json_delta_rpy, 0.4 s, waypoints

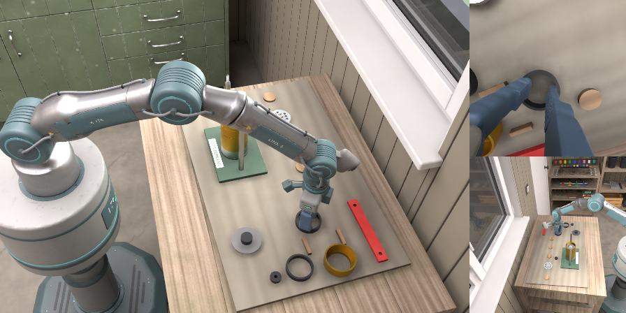R 735 -91 29, 2 3 -100, 44 90 3, 31. Base. Camera 492 -837 1182, 3 64 -77, 100 -4 0

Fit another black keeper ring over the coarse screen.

{"arm": {"position": {"x": -6.7, "y": 13.2, "z": 32.6}, "rotation": {"roll": 0.3, "pitch": -0.1, "yaw": 0.0}, "grip": 0.41}}
